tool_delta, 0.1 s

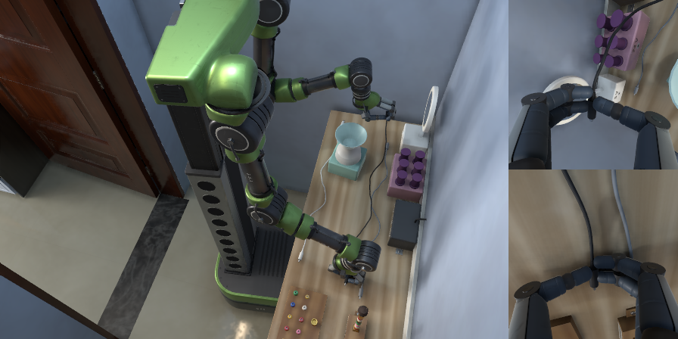R 184 1502 522, 13 99 -6, 92 -14 -37, 2, tips 0 -10 123, 12 9 129, -12 11 129. L 361 1232 1004, 71 67 -21, -64 74 19, 2, tips 0 9 123, 12 -9 130, -12 -11 131. Base. Camera 2318, -8 83 55, 100 10 0

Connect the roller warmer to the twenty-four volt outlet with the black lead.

R500500503500500500498t500515491i500484490m500483490 L501500500500501501498t500486491i500516489m500519487 B500500500
